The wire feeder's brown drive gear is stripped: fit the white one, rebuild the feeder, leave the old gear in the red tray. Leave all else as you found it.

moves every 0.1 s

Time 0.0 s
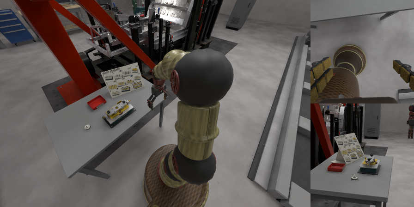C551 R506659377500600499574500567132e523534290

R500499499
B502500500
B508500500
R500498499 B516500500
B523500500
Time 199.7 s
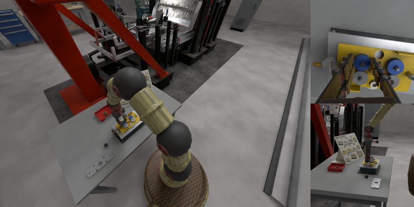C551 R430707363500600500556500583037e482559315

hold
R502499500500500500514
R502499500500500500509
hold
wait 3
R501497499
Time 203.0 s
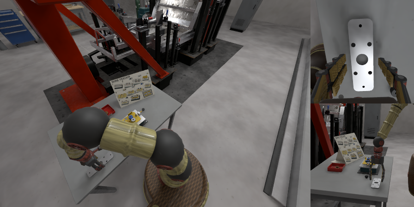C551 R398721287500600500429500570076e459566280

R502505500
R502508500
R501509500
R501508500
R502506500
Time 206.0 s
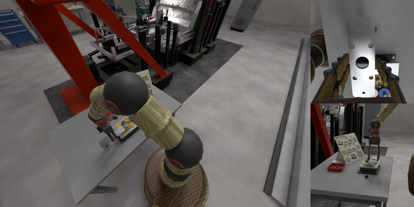C551 R422694331500600498428501569058e486549296

R532494558
R532497557
R532499556
R529502550
R524505541
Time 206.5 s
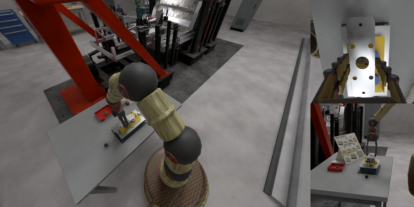C551 R437693358500600498428501569058e491550307

R516506529
R511506517
R506503508
hold
hold
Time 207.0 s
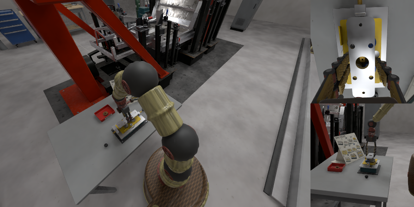C551 R441696367500600499428501569058e491552312

hold
hold
R500499499
R500501499501501500500
R500503499
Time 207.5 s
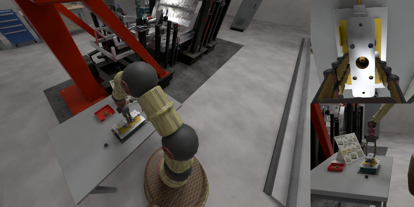C551 R441697367500600500429500570058e491553312

R501504499500500500500
R501504500
R502504500
R501506500
R501506499
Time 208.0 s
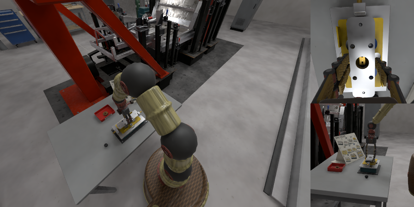C551 R441701367500600499428501570058e489554314

R501506499
R501506500
R501505500
R501503500
hold
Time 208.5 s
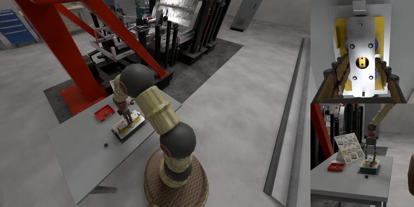C551 R441704367500600499428501570058e488556315

hold
R501501500500500500515
R501501500500500500513
Re495499504
hold
hold
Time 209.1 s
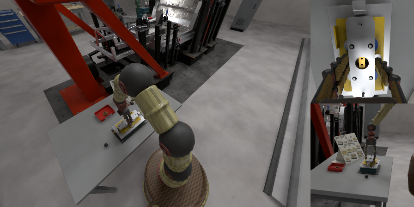C551 R441704367501600499428501570065e487556316

hold
hold
hold
R502493499
R501485500
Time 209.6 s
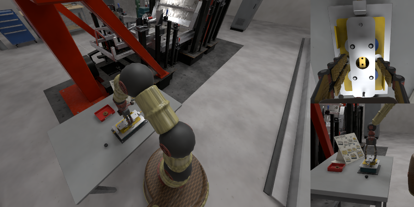C551 R441704367501600500428501570071e488556315

R499478498500500500474
R496475494500499500500
R488477485500495500500
R477481473500491500500
R467487462500487500500
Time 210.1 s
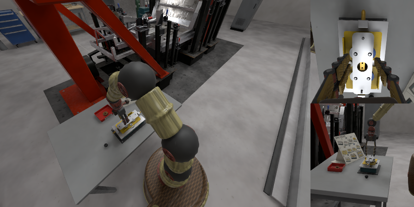C551 R434693359501600500422500563054e489551308

R460492456500485500500
R458497454499484501500
R458502454499484501500
R460509455499484501500
R460516456499483501500
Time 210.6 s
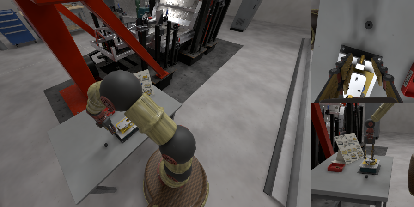C551 R413694336501600500408501539045e480551299

R463525459499483501500
R468534464499484501500
R476540473499484501500
R485541483499484501500
R493534491500486501500
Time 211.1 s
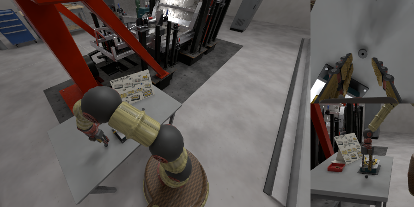C551 R400713322502600500401502511045e464562297

R499524496500491502500
R501513499500495502500
R502505500
hold
hold
hold
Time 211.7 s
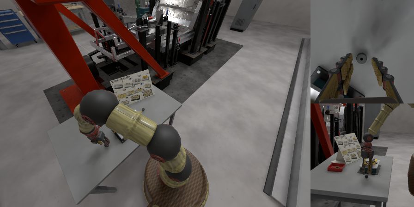C551 R399718321500600500400500505045e461567298

R502503500
R502507499499500500500
R502511499
R501512500
R502511500
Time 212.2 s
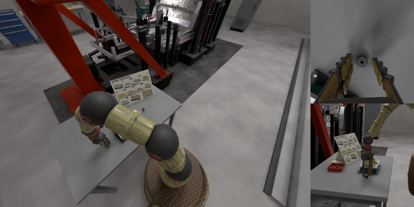C551 R399724321500600499400501505045e459569299

R502508500
R502505500
R502503500500500500473
hold
hold
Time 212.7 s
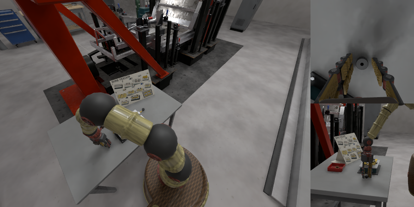C551 R400726321500600499400501505045e457571299

hold
hold
hold
hold
hold
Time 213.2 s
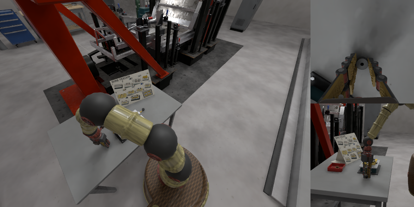C551 R400726321500600499400500505026e457571299

hold
R501498499500500500492
R501497499
R501489500
R502479501500499500500
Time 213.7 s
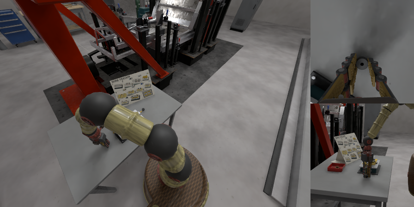C551 R400724321500600499400500505025e458571299

R504464503500495500500
R506453506500491500500
R512446513500486500500
R520446521500482500500
R528453531500479500500
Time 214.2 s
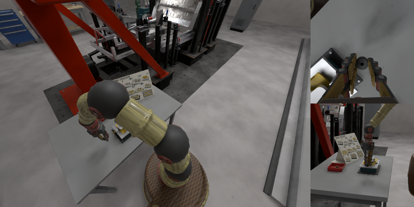C551 R405700327499600499402499482025e471557297

R533463538500479499500
R538476542500479499500
R539485543500478499500
R536495539501478499500
R530502532501480499500
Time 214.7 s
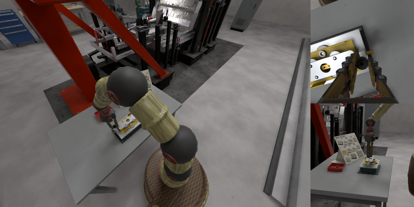C551 R421692346500600499414499450025e484550302

R521508521501485499500
R512509512501490500500
R506506505501495500500
hold
hold
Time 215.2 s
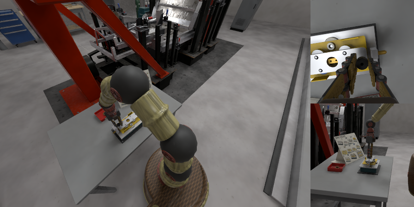C551 R426695352500600500423500437025e485552306

hold
R501499500
R501501500
R501503500
R502504500
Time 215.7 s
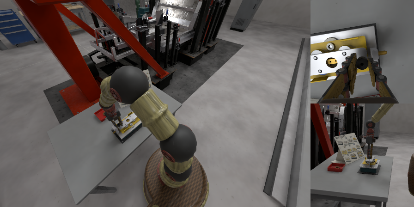C551 R426697352501600499423500437025e484552306

R502503500
R502503500
R501503500
R501503500
R501501500
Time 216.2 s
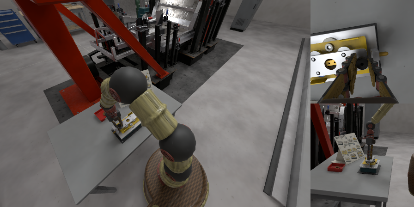C551 R426699352500600499423500437025e483553307

R501501500
hold
hold
hold
R501498501500523500500
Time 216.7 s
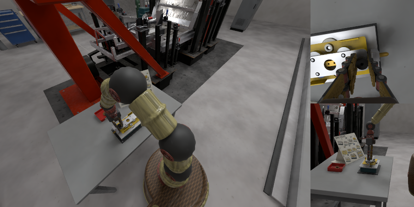C551 R426700352501600499421500438025e483554307

R501498501500546500500
R501498501501558500500
R501498500501559500500
R501498500500559500500
R501498500500559500500
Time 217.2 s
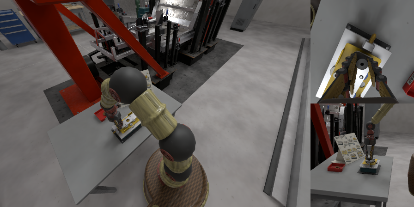C551 R426700352500600499406501535025e483554307

R501498500500559500500
R501498500500559500500
R501498500500559500500
R501498500500559500500
R500498500500559500500
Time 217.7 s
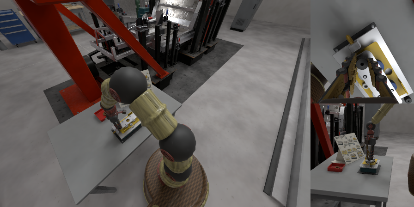C551 R426700352500600500484500599025e483554307

R500498500500559500500
R500498500500559500500
R500498501500559500500
R500498501500558500500
R500498501500558500500
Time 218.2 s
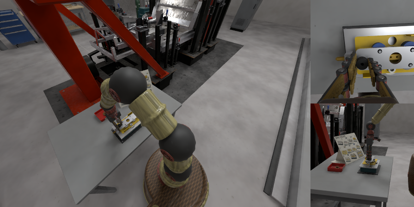C551 R426700352501600500577500564025e482554307

R500498501500559500500
R500498501500559500500
R500498501500559500500
R500498501500559500500
R500498501500559500500
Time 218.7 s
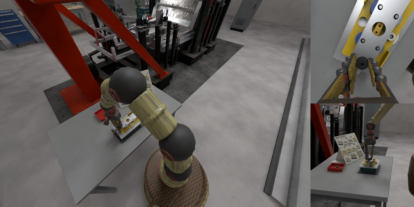C551 R426700352501600499594499465025e482554308

R500498501500559500500
R500498501500559500500
R501498501500559500500
R501498501500559500500
R501498501500559500500
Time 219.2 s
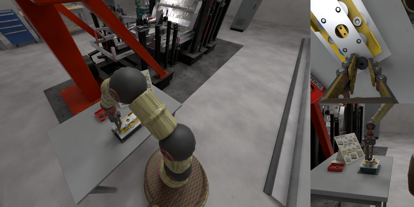C551 R426700352500600499516499401025e483554308

R501498501500558500500
R501498501500555500515
R501498501500536500511
hold
hold
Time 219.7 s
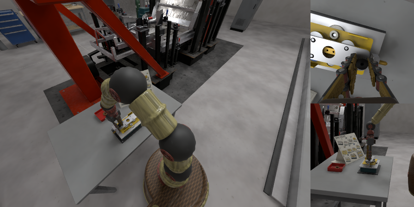C551 R426700352500600499455500411026e483554308

hold
hold
hold
hold
R501499499500496500500
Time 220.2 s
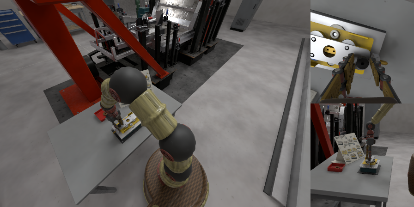C551 R426700352500600499456500410036e483554307

R501499499500477500500
R501499500500456500500
R502498500500444500500
R502498500500442500500
R502498500500441500500
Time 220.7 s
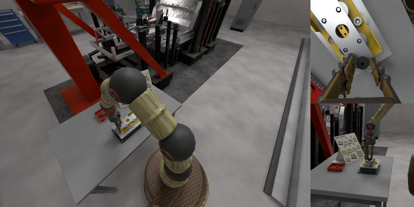C551 R426700352501600500536499407036e483554307

R501498500500441500500
R501498500500441501500
R502499500500441501500
R502499500500442500500
R502498500500442500500
